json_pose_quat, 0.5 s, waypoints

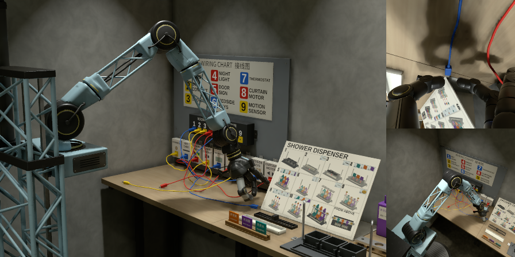R 675 -409 44, 22 -36 -91, 93 35 8, 23, tips 0 -24 158, 30 123 158, 0 23 160, -30 125 157. Base. Camera -884 -1632 700, 69 70 -18, 71 -70 0
{"arm": {"position": [0.675, -0.409, 0.044], "rotation": [0.197, 0.562, 0.799, -0.086], "gripper": 0.023, "thumb": [0.000, -0.024, 0.158], "index": [0.030, 0.123, 0.158], "middle": [0.000, 0.023, 0.160], "ring": [-0.030, 0.125, 0.157]}, "base": [0.000, 0.000, 0.000]}

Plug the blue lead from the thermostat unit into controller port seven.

{"arm": {"position": [0.674, -0.410, 0.006], "rotation": [0.198, 0.560, 0.800, -0.085], "index": [0.030, 0.124, 0.158], "ring": [-0.030, 0.124, 0.158]}}
